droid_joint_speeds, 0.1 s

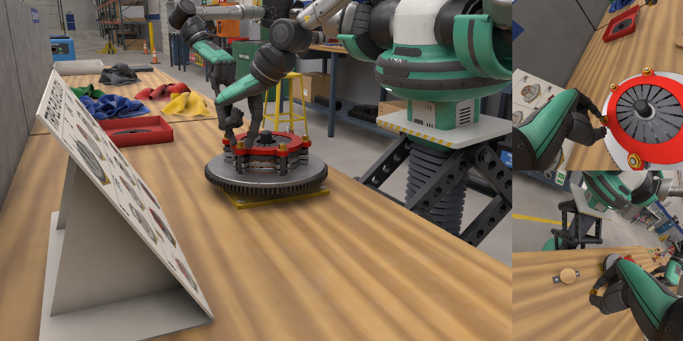R joints 113 61 -105 85 133 -98 -105, 450 -288 161, 0 1 -100, -64 77 0, 1, tips 15 34 124, 16 57 125, 7 45 63, -10 43 56, -22 42 50. L joints 141 25 -145 107 118 -16 11, 521 46 122, 0 -1 -100, -69 72 -1, 9, tips 14 -29 125, 16 -62 125, 6 -44 67, -10 -42 59, -21 -40 54. Torso joints 230. Base. Camera 796 820 342, -35 -88 -32, -93 37 -1

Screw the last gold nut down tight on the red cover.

[0.00, 0.00, 0.00, 0.01, 0.00, 0.01, 0.00, 1.00, 0.000, 0.000, 0.000, 0.000, 0.000, 0.000, 0.000, 0.000, 0.000, 0.000, 0.000, 0.000, 0.000, 0.000, 0.000, 0.09, -0.14, 0.03, 0.17, -1.79, -0.26, 2.61, 0.91, 0.000, 0.000, 0.000, 0.000, 0.000, 0.000, 0.000, 0.000, 0.000, 0.000, 0.000, 0.000, 0.000, 0.000, 0.000, 0.003, 0.000, 0.000, 0.00]
